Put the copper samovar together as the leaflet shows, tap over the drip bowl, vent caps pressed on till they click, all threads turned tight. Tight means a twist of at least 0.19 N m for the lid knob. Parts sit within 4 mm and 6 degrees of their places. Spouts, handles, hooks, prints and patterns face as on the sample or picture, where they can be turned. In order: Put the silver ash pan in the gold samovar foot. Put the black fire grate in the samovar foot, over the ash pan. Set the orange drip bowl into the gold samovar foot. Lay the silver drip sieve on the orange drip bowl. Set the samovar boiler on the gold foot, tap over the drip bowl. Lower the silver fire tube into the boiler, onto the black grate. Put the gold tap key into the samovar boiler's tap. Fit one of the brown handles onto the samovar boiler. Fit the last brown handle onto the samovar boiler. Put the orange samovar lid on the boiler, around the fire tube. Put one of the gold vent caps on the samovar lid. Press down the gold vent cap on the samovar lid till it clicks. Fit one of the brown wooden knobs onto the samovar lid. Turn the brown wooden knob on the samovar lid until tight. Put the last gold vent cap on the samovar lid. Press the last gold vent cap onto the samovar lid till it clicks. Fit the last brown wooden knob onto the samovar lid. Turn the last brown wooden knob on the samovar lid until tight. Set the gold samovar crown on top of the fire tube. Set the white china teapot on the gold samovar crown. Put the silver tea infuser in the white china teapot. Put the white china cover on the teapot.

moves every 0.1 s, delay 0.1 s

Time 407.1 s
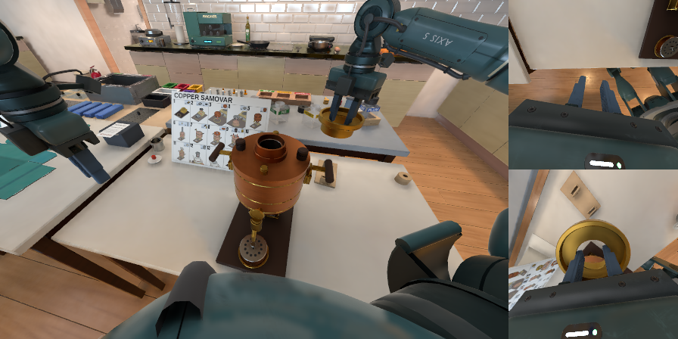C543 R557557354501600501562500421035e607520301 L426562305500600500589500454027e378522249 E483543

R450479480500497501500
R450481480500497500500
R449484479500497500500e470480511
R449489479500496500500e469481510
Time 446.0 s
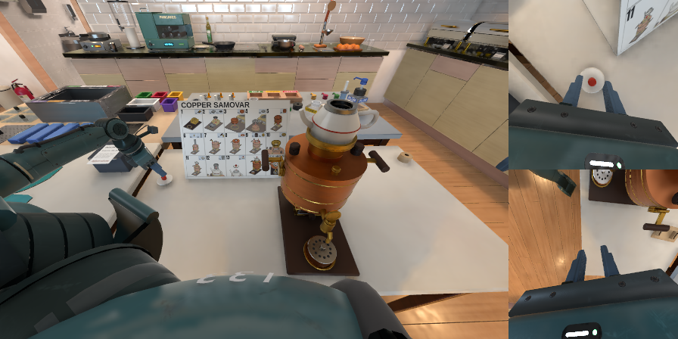C543 R592543288500600500470500595028e619503218 L412618366521596519567500426038e381555283 E529543

L500511500e500491504
L500507500e500494502
L500504500
hold
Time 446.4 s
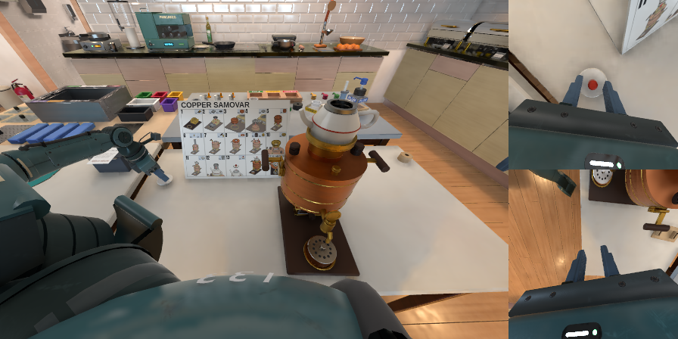C543 R592543288500600500470500595028e619503218 L412623365521596519567500426038e381551285 E529543

hold
L500500500500500500469
hold
hold
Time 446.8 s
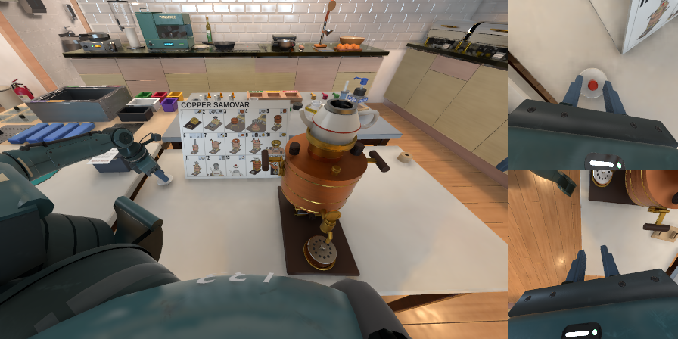C543 R592543288500600500470500595028e619503218 L412624366521596519567500426031e381551285 E529543

hold
hold
hold
hold
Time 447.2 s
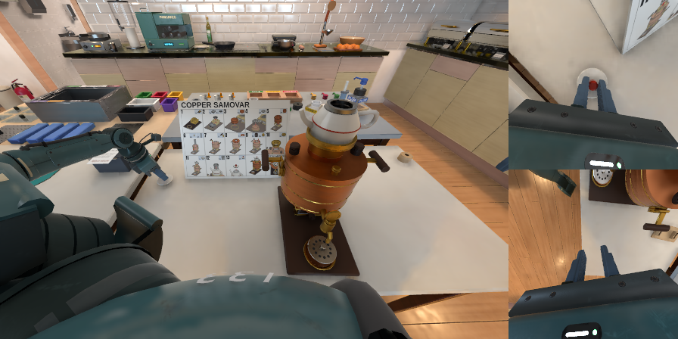C543 R592543288500600500470500595028e619503218 L412624366521596519567500426016e381551285 E529543

hold
L500489500
L500477500e498496496
L501464500
L503455499500499500500
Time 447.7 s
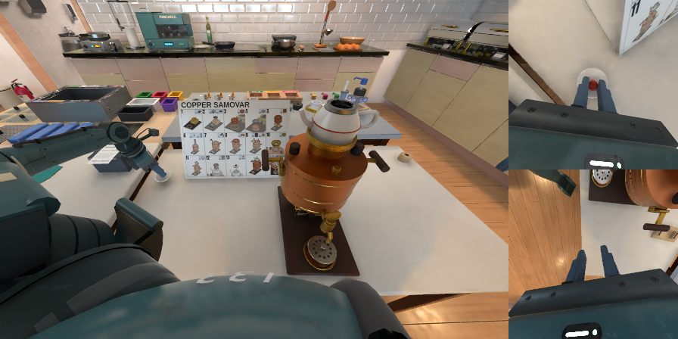C543 R592543288500600500470500595028e619503218 L412617366521596519567500426016e381551284 E529543

L507448498500498500500
L514446497500498500500
L522447496500498500500
L528450495500497500500e504498512
